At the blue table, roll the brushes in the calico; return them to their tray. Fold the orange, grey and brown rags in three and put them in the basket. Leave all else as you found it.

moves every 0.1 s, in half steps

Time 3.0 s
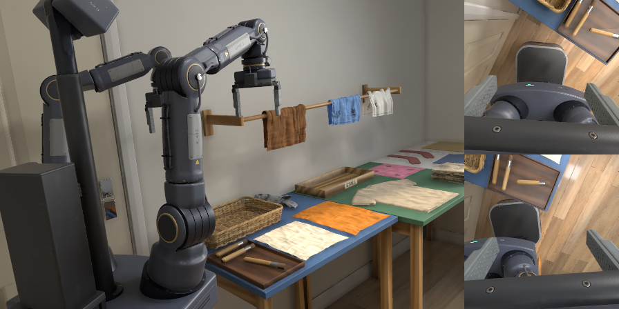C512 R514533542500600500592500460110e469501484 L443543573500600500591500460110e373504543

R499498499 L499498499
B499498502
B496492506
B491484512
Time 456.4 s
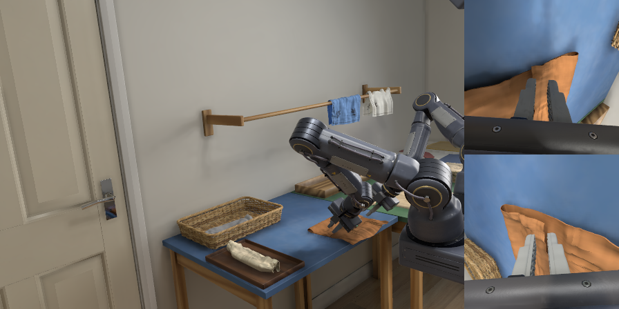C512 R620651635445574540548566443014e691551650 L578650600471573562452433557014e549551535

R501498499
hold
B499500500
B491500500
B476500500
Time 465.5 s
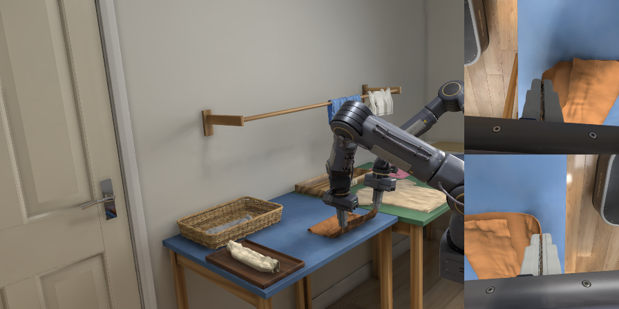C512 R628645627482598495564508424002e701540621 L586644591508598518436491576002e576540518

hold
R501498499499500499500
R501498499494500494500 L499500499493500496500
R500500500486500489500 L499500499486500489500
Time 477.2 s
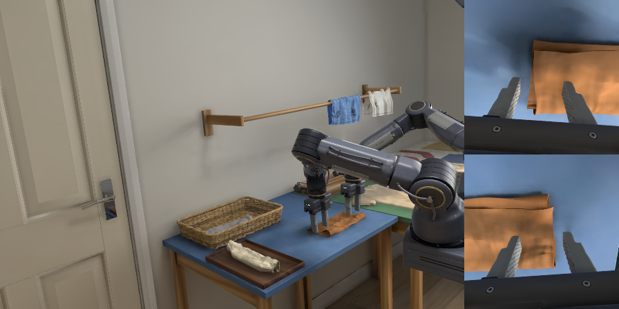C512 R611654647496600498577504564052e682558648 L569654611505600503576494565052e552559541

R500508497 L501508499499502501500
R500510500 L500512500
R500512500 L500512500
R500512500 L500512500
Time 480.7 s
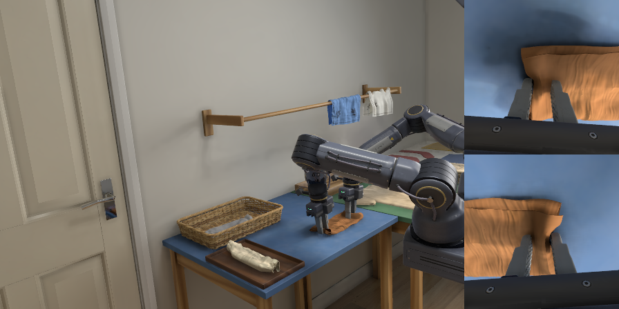C512 R607658644492600494576510564023e681562649 L573658614509599507576489564023e551563543

R497502494499500504497 L504502501501500499497
hold
R500502497499502501497 L503502500501500499497
hold
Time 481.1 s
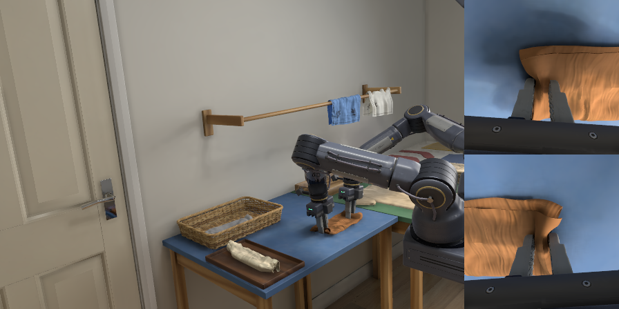C512 R607658644491599494576511564018e681562649 L573658615509599507576488564017e551563543

R500502497499500501497 L501502499501500499497
hold
R500502497500500500497 L501502499500500500497
hold
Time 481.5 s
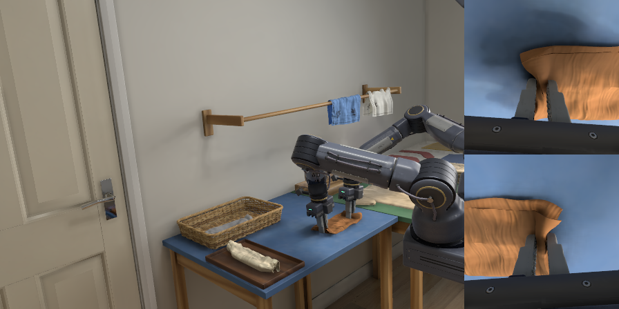C512 R607658644491599493576511564013e681563649 L573658615510599508576487564012e551564543

R500502497500500500497 L500502497500500500497
R500502497499500501495 L500502497500500500495
hold
R501502499500500500497
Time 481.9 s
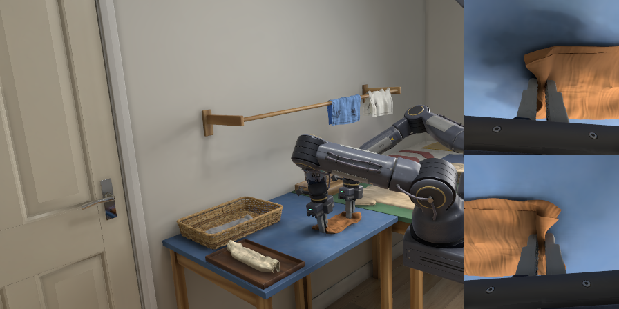C512 R607658643491599493576512564008e681563649 L573658615510599508576487564010e551564542

hold
L498502496499500501497
hold
R500502497500500500497 L500504497499500501497
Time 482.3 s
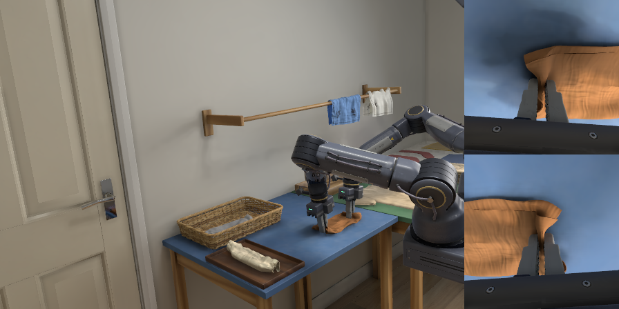C512 R607658644491599493576511564005e681563649 L573658615510599508576487564009e551564542

hold
L497504497499500501497
hold
hold
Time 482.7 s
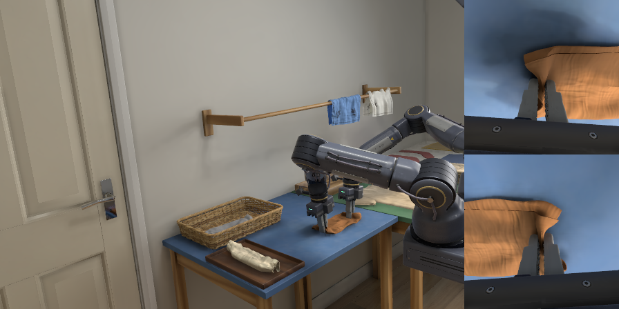C512 R607658643491599493576511564005e681563649 L573658615510599507576488564008e551564543

R501498499 L500500497501500501500
R501494496 L498494496
R501490496 L497490497
R500486497 L499486499499500501497
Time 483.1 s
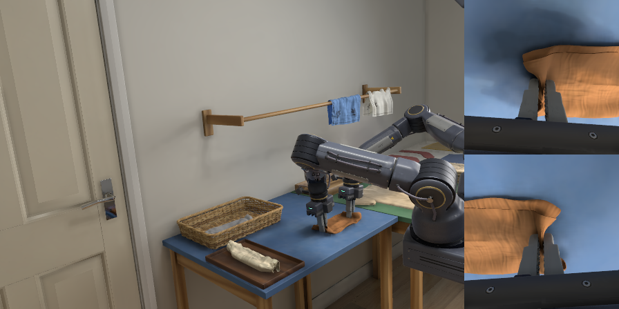C512 R607657643491599493576512564005e681562649 L573657614510599508576487564008e551563542

R501484499 L501484499
R501482499 L501480499
R501480499 L501478499
R501478499 L499476499
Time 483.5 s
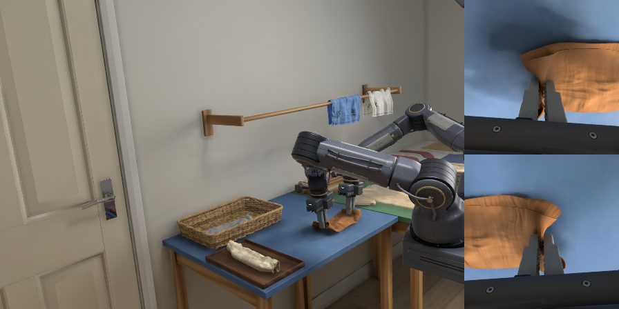C512 R607654643491599493576511564005e682560649 L573653615509599507576488564007e551561541

R501472499503500500500 L499472499501500501500
R501464499504500501500 L501466499503500503500
R500460497506500503500 L501460499504500504500
R501458499506500503500 L501456499503500506500
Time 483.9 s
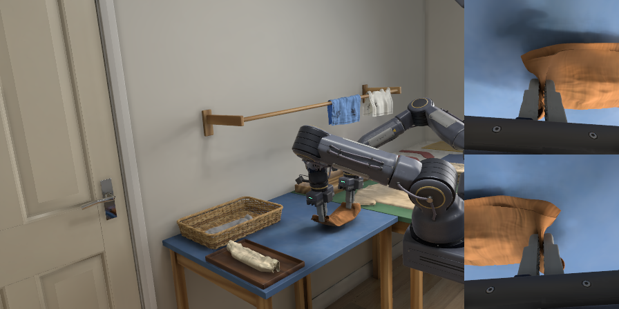C512 R606646643489599496576511564005e684555648 L573646615507599510576488564007e552556539

R500456500507500501500 L500454500503498506500
R500456500507502501500 L501456499503500506500
R500456500507502501500 L499458499504500507500
R501456499506500503500 L499458499504500507500
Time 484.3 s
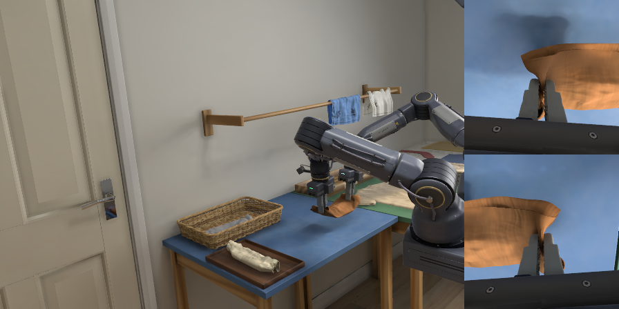C512 R606637643488599501576508564005e685549645 L573637615503599512576490564007e554550537

R501456499506500503500 L500458500503500506500
R503456500506500503500 L501456499503500506500
R501456501507500501500 L501458499503500506500
R500458500507500501500 L500460497503498506500
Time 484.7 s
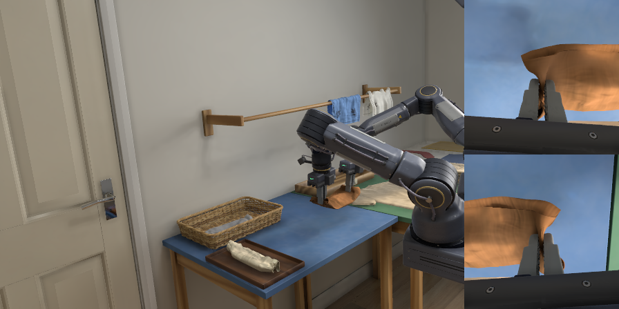C512 R606628644487599505576507564005e688543643 L573628615499599514577492564007e556545535

R501466499 L500468497
R503476500503500500500 L499476499503500503500
R503486500 L500486500
R501494499501500501500
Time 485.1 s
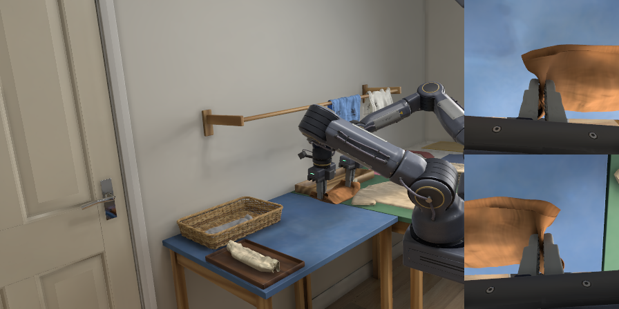C512 R607624644486599507576506565005e689540641 L573624615497599516577492564007e557542533

hold
hold
R501498499
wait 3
L500498500
hold
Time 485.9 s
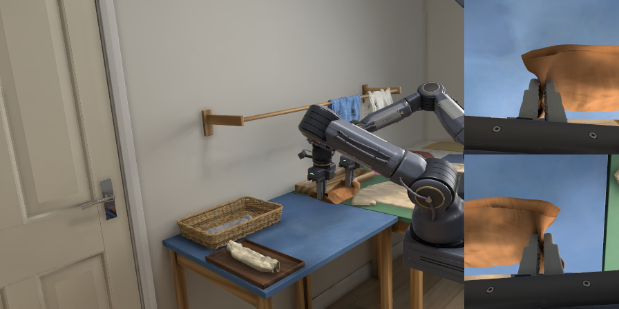C512 R607624644486599507576506565005e689540641 L573624615497599516577492564007e557542533

hold
hold
B502502500
B507508500
B515517500
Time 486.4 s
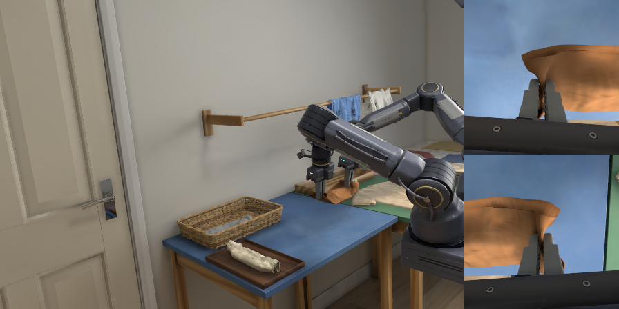C512 R604624644485599507576506565005e687540641 L570624615497599516577492564007e555542533

B523527500
B530535499
B535541499
B540546500
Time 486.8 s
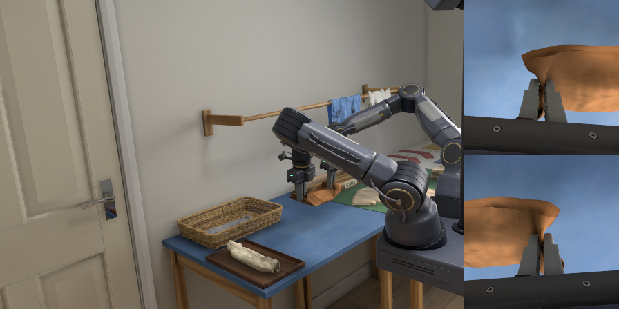C512 R585624644486599507576506564005e670540641 L550624616497599516577492564007e537542534

B543550500
B544551499
B545553499
B543550500
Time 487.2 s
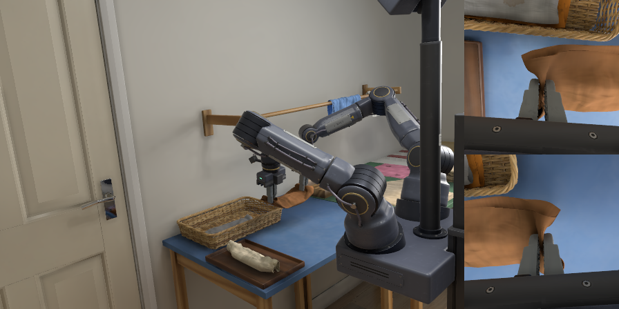C512 R556624644486599507576506564005e643540642 L522624616497599516577492563007e510542534

B540547500
B534540500
B529534499
B522525500
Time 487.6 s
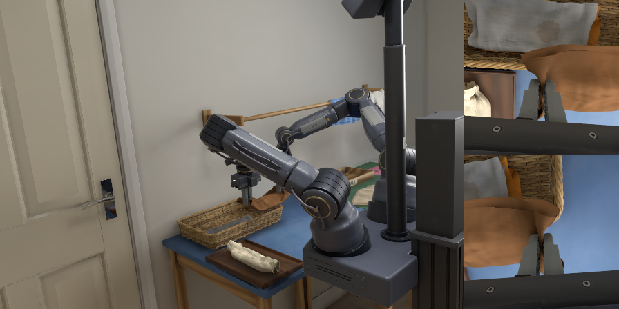C512 R535624644486599507576506564005e620540642 L501624616498599516577492563007e487541534

L504498498499500501500 B515516500
B507508500
hold
hold
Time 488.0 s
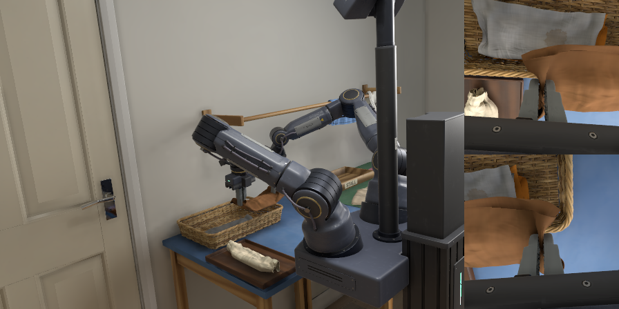C512 R531624644486599507576506564005e614540642 L497624616497599515577492563007e481541535

hold
hold
hold
hold
hold
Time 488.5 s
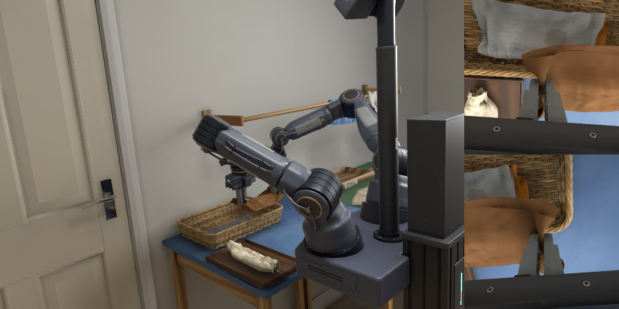C512 R531624645486599507576506564005e614540642 L497624616497599515577492563007e481542535

R483502509503500503500 L485502507503500503500
R465506519506500506500 L465506519506500506500
R451508525507500504500 L450510527509498505500
R448510528507500504500 L447510527509498505500
